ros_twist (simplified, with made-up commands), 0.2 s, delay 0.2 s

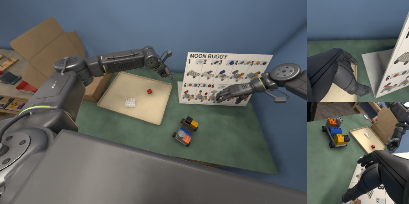R 469 -290 138, 0 0 -100, -11 99 0, 80, tips 13 -7 104, 18 85 106, 3 85 106, -11 86 102, -23 82 89. L 565 8 141, -20 -71 -67, -87 -18 45, 40, tips 13 -4 104, 13 -76 105, 5 -37 63, -8 -34 56, -18 -33 50. Camera 121 14 581, 50 12 -86, 23 -97 0

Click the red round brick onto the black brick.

right_twist: {linear: {x: -0.001, y: 0.002, z: 0.001}, angular: {x: 0.00, y: 0.00, z: 0.00}}
right_gripper: {position: 0.080}
right_thumb: {thumb_x: 0.000, thumb_y: 0.000, thumb_z: 0.000}
right_index: {index_x: 0.000, index_y: 0.000, index_z: 0.000}
right_middle: {middle_x: 0.000, middle_y: 0.000, middle_z: 0.000}
right_ring: {ring_x: 0.000, ring_y: 0.000, ring_z: 0.000}
right_little: {little_x: 0.000, little_y: 0.000, little_z: 0.000}
left_twist: {linear: {x: -0.047, y: 0.159, z: -0.080}, angular: {x: 0.03, y: -0.63, z: 0.83}}
left_gripper: {position: 0.030}
left_thumb: {thumb_x: 0.000, thumb_y: -0.010, thumb_z: 0.000}
left_index: {index_x: 0.000, index_y: 0.011, index_z: 0.000}
left_middle: {middle_x: 0.000, middle_y: 0.000, middle_z: 0.000}
left_ring: {ring_x: 0.000, ring_y: 0.000, ring_z: 0.000}
left_little: {little_x: 0.000, little_y: 0.000, little_z: 0.000}
